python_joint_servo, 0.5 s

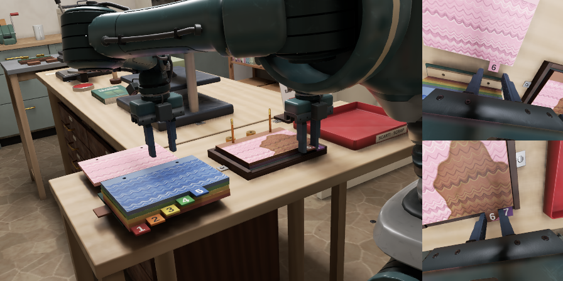R joints 97 37 -127 121 -103 59 95, 350 -150 38, 1 0 -100, -17 -99 0, 27. L joints 86 28 -103 77 -90 76 -138, 533 146 76, -1 0 -100, -15 -99 0, 40. Torso joints 449. Base. Camera -252 615 423, 74 -58 -35, -64 -77 -8
right.servo_j([1.694, 0.646, -2.216, 2.104, -1.806, 1.033, 1.659])
right.gripper.move(0.027)
left.servo_j([1.505, 0.481, -1.794, 1.347, -1.567, 1.319, -2.416])
left.gripper.move(0.040)
torso.move(0.449)
base.move(0.000, 0.000, 0.000)

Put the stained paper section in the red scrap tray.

right.servo_j([1.701, 0.651, -2.213, 2.107, -1.798, 1.037, 1.654])
right.gripper.move(0.000)
left.servo_j([1.506, 0.481, -1.794, 1.348, -1.568, 1.319, -2.415])
